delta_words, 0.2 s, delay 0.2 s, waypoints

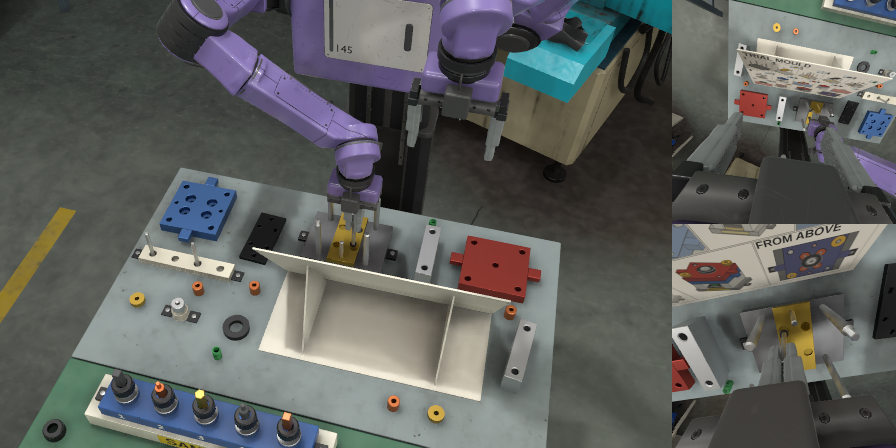R 36 1040 879, 0 100 0, -97 0 25, 6. L 157 641 687, 0 100 0, -97 0 26, 94. Base. Camera 1975, 0 77 64, 100 0 0

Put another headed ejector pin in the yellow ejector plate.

R down 16 tipaway 0 close 6 L right 0 B500500499
